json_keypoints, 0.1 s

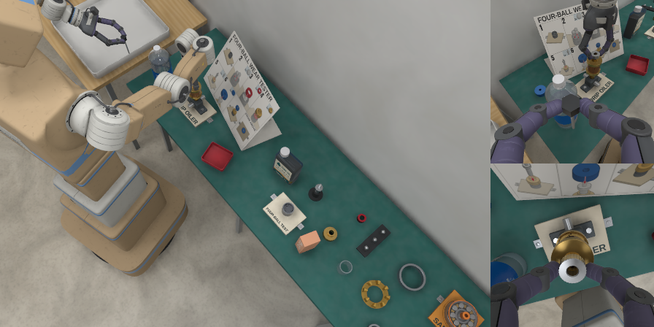R 473 -168 918, -1 0 -100, -58 -81 0, 23, tips 0 -20 145, 0 20 146. L 405 89 1064, 43 -70 -58, -85 -52 0, 13, tips 0 14 146, 0 -16 146. Base. Camera -211 -814 2274, 35 19 -92, 56 -83 3
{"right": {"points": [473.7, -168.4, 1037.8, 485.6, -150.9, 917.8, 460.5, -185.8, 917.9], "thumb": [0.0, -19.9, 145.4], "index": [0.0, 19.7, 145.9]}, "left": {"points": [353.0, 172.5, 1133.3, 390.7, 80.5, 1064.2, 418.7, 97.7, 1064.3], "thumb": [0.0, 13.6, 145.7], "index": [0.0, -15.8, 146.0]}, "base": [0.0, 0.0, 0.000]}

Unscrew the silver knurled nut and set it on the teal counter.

{"right": {"points": [474.6, -169.2, 1038.1, 486.4, -152.9, 918.1, 462.3, -185.6, 918.2], "thumb": [0.0, -20.4, 145.4], "index": [0.0, 20.3, 146.0]}, "left": {"points": [352.9, 172.6, 1133.4, 396.1, 83.9, 1064.4, 413.1, 94.4, 1064.5], "thumb": [0.0, 0.8, 140.0], "index": [0.0, 3.1, 138.1]}}
